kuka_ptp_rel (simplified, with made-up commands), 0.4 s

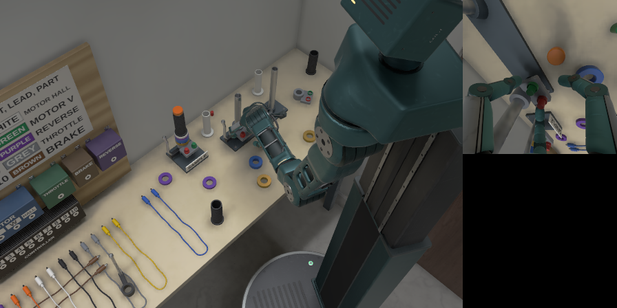R joints 81 10 80 -28 -45 -123, 134 -470 68, 15 -26 -95, 51 84 -15, 71, tips 0 -43 152, 38 22 153, -38 22 152. Torso joints 811. Base. Camera 418 460 1338, -14 -56 -82, -97 25 -1

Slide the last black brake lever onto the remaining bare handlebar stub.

PTP_REL {A1 -2.27, A2 -6.77, A3 15.45, A4 0.97, A5 -8.31, A6 -2.08}
GRIP(34.1)
SET_thumb({thumb_x 0.0, thumb_y 15.3, thumb_z 0.1})
SET_index({index_x -13.3, index_y -7.4, index_z 0.1})
SET_middle({middle_x 11.5, middle_y -6.9, middle_z 0.1})
